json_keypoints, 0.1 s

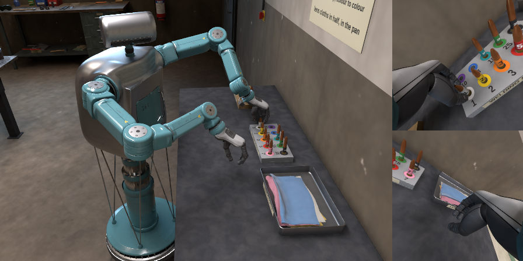R 571 -115 122, 7 0 -100, 100 0 7, 20, tips 15 29 124, 21 64 125, 4 64 125. L 574 305 67, 4 4 -100, -91 -42 -5, 16, tips 16 -25 125, 15 -68 126, 7 -43 74. Base. Camera 825 -1049 846, -35 78 -52, 92 39 -3
{"right": {"points": [562.1, -115.0, 241.9, 550.5, -114.8, 120.8, 590.6, -114.7, 123.6], "thumb": [15.5, 28.9, 124.2], "index": [21.1, 64.1, 125.4], "middle": [4.2, 64.1, 125.4]}, "left": {"points": [569.4, 299.8, 186.6, 557.8, 297.6, 65.8, 590.1, 312.5, 67.7], "thumb": [15.7, -24.8, 124.6], "index": [15.5, -68.0, 125.8], "middle": [6.6, -43.0, 73.8]}, "base": [0.0, 0.0, 0.000]}

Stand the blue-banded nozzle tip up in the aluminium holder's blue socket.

{"right": {"points": [562.1, -114.9, 241.9, 550.3, -114.8, 120.8, 590.7, -114.7, 123.6], "thumb": [15.4, 28.8, 124.2], "middle": [4.1, 64.3, 125.5]}, "left": {"points": [569.4, 299.8, 194.5, 557.6, 297.5, 73.8, 590.2, 312.5, 75.7], "thumb": [15.7, -24.5, 124.6], "index": [15.4, -67.9, 125.7], "middle": [6.6, -43.1, 74.0]}}
